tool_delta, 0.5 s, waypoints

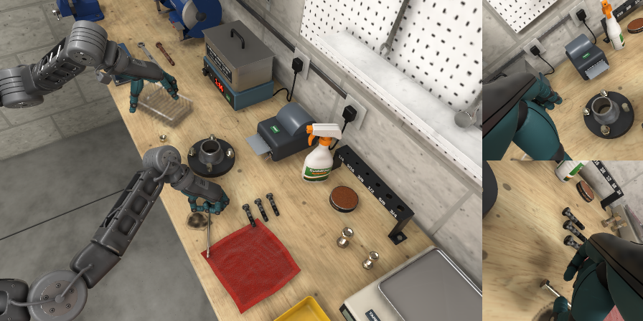R -82 849 494, 1 97 -25, 100 0 4, 14, tips 17 27 106, 17 67 108, 6 43 75, -10 41 66. L -226 616 693, 0 100 0, -88 0 -48, 96, tips 15 12 123, 21 -106 124, 4 -106 125, -13 -107 122. Base. Camera 865, 1 78 63, 100 -1 0

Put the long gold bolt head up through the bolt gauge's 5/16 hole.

R504501522501493501499t500500499i500500500m500500500r500500500 L500500500 B500500500
